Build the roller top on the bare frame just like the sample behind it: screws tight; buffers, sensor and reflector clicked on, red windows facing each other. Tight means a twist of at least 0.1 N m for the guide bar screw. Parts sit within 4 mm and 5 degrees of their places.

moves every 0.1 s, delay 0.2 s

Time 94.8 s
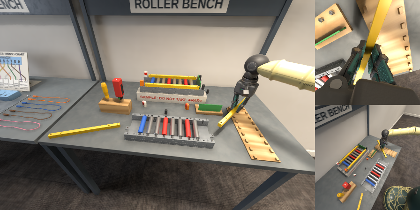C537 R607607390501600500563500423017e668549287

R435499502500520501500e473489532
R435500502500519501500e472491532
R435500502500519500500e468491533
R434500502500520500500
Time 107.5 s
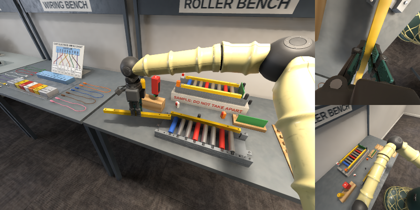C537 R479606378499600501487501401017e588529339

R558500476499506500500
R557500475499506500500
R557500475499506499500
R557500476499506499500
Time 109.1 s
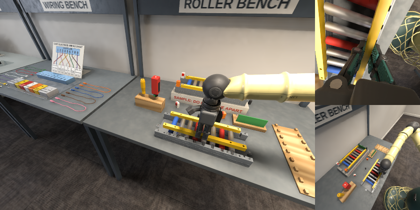C537 R552611348500600500464500407017e657531293

R499499500
R498499500
R498499500
hold
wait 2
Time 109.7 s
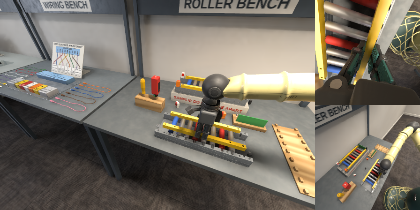C537 R552611348500600500464500407017e657531293

R499501498
R498503497
R498504496
R498503496
R499503495
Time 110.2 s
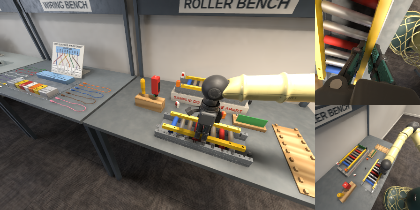C537 R551612347500600500464500407017e657531294

R499504495
R499504496
R498504497
R498504497
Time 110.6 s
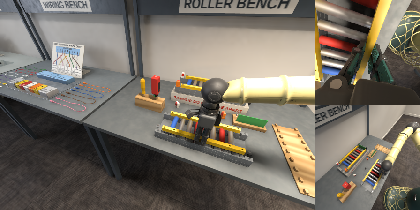C537 R551613345500600500464500407017e657532294

R499504497
R500505499
R500505500
R499506500
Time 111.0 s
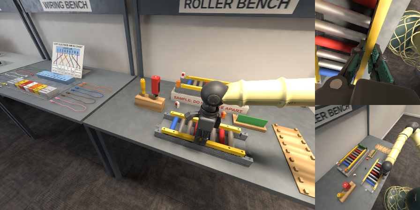C537 R551615344500600500464500407017e657532294

R499504500
R500502500
hold
hold
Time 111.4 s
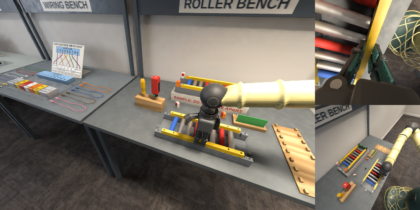C537 R551617344500600500464500407017e657533295

R500500500
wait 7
R500500500500500500514
R500500500500500500506
hold
hold
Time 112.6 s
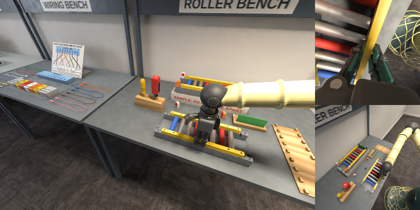C537 R551617344500600500464500407027e657533294

R499498500
R502489501
R507479504
R524476511500498500500
